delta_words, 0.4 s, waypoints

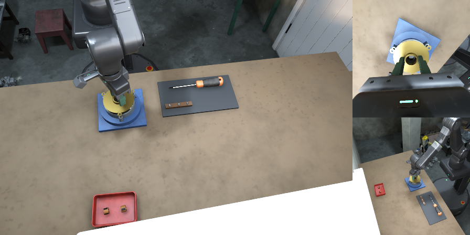R -151 665 425, 0 100 0, -64 0 77, 37. Base. Camera 750, 5 88 47, 100 -6 0

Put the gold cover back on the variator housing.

R left 1 down 4 tipaway 0 close 6 B500500500
